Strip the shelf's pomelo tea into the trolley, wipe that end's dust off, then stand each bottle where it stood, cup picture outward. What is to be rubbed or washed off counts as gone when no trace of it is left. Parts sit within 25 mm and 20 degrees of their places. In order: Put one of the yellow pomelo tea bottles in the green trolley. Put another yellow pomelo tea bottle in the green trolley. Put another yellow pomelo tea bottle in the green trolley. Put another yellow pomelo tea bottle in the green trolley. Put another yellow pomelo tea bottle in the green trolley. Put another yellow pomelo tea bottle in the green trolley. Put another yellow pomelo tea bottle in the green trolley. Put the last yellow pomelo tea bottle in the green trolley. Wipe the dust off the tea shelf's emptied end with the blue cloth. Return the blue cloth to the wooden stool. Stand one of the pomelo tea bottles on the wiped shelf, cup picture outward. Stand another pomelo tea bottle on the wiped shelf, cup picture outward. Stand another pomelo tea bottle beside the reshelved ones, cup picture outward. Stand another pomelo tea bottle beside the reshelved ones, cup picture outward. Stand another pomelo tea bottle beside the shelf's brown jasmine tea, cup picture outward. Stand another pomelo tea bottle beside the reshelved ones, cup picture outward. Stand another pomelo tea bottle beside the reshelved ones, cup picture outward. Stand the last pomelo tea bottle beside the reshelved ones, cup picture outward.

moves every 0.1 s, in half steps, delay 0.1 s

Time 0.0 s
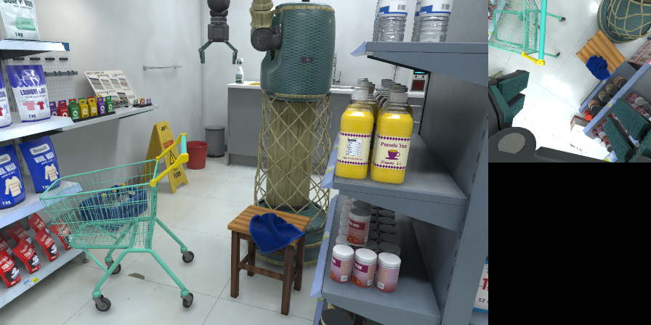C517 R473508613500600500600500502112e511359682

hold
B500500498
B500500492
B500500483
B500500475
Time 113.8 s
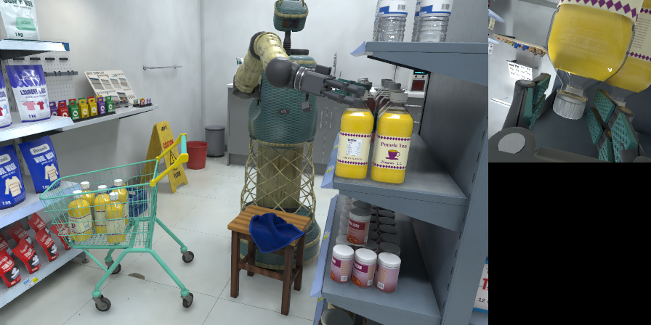C517 R574523479586521454547500588065e518489623

R500500500500500500460
R500502500500500502490
R500502500498500502490
R500502500498500502490
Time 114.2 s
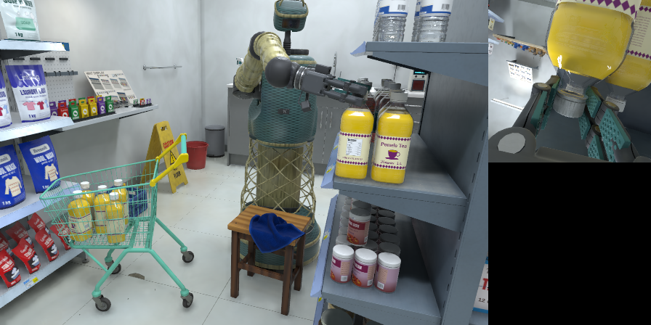C517 R574523479587521454547499588039e518489623

hold
hold
hold
R500498500
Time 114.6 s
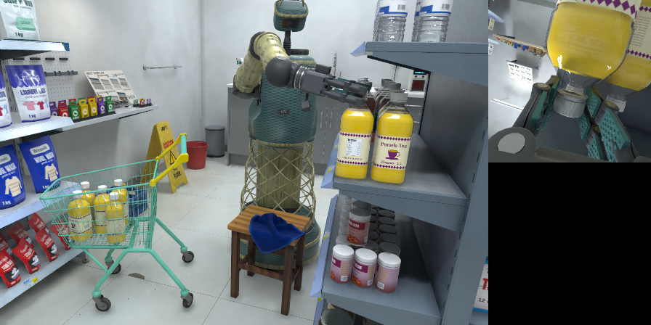C517 R574523479587521454547499588039e518490623

R500492500
R490488506
R472484511
R451484518e471464513
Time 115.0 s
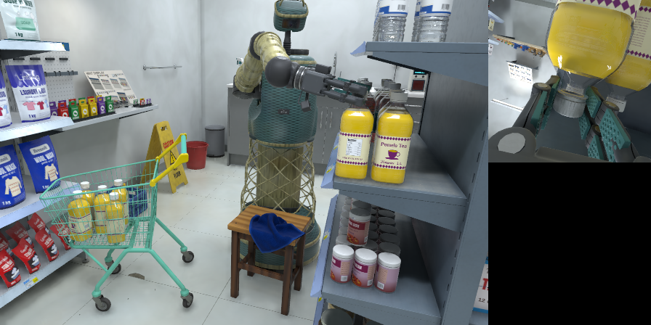C517 R574523479586521454547499588039e518489624

R435484525
R419488531
R409486534
R400486538
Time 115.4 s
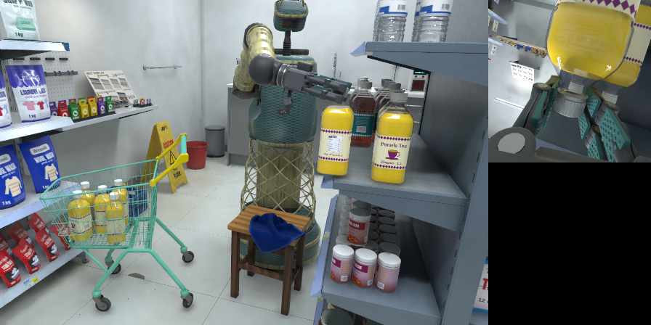C517 R560522483586521454547500588039e511480627

R396488544500498502500
R400490550502494506500
R406492558504490512500e457458526
R411492567505486516500e463460527
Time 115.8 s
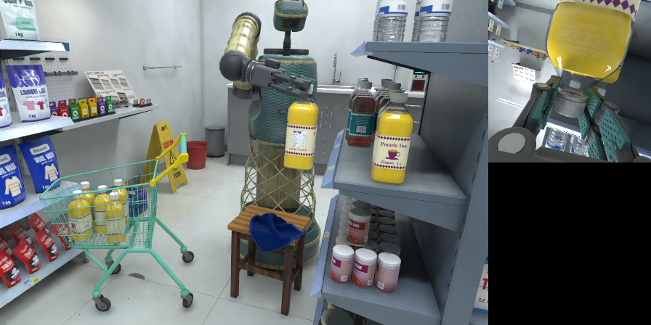C517 R536521494587525456545499589039e499467634

R413492573507484518500e471462527
R415494575507482520500e477466525
R415494575505482520500e477468525
R417496575503480522500e479472523
